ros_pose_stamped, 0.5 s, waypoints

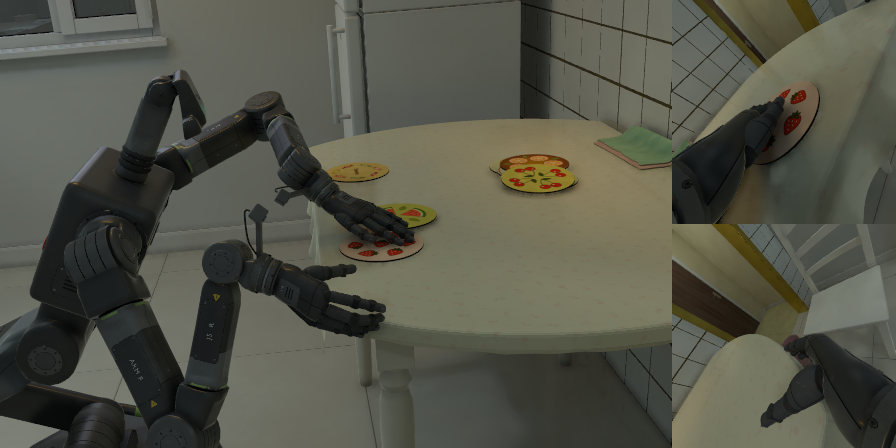R 577 -337 800, 92 32 -24, 27 -93 -23, 96, tips 15 -12 123, 21 106 124, 4 106 125, -13 107 122, -28 104 102. L 609 -21 726, 23 -11 -97, -78 57 -25, 29, tips 56 -104 74, 26 -142 99, 4 -152 103, -18 -143 100, -40 -123 85. Camera 503 -1451 1333, 3 94 -35, 100 -6 -8
right_pose: {position: {x: 0.5772, y: -0.3373, z: 0.8002}, orientation: {x: -0.785, y: -0.041, z: -0.592, w: 0.176}}
right_gripper: {position: 0.0960}
right_thumb: {thumb_x: 0.0149, thumb_y: -0.0120, thumb_z: 0.1231}
right_index: {index_x: 0.0211, index_y: 0.1056, index_z: 0.1242}
right_middle: {middle_x: 0.0039, middle_y: 0.1063, middle_z: 0.1253}
right_ring: {ring_x: -0.0125, ring_y: 0.1067, ring_z: 0.1216}
right_little: {little_x: -0.0281, little_y: 0.1044, little_z: 0.1022}
left_pose: {position: {x: 0.6088, y: -0.0212, z: 0.7260}, orientation: {x: -0.452, y: 0.883, z: -0.104, w: 0.077}}
left_gripper: {position: 0.0285}
left_thumb: {thumb_x: 0.0557, thumb_y: -0.1036, thumb_z: 0.0740}
left_index: {index_x: 0.0258, index_y: -0.1422, index_z: 0.0988}
left_middle: {middle_x: 0.0041, middle_y: -0.1520, middle_z: 0.1030}
left_ring: {ring_x: -0.0175, ring_y: -0.1432, ring_z: 0.1000}
left_little: {little_x: -0.0400, little_y: -0.1228, little_z: 0.0855}

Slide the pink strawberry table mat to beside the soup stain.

right_pose: {position: {x: 0.5779, y: -0.3375, z: 0.7997}, orientation: {x: -0.785, y: -0.041, z: -0.592, w: 0.176}}
left_pose: {position: {x: 0.6248, y: -0.0125, z: 0.7730}, orientation: {x: -0.462, y: 0.879, z: -0.095, w: 0.067}}
left_gripper: {position: 0.0248}
left_thumb: {thumb_x: 0.0564, thumb_y: -0.1035, thumb_z: 0.0740}
left_index: {index_x: 0.0271, index_y: -0.1441, index_z: 0.0960}
left_middle: {middle_x: 0.0042, middle_y: -0.1468, middle_z: 0.1094}
left_ring: {ring_x: -0.0172, ring_y: -0.1452, ring_z: 0.0968}
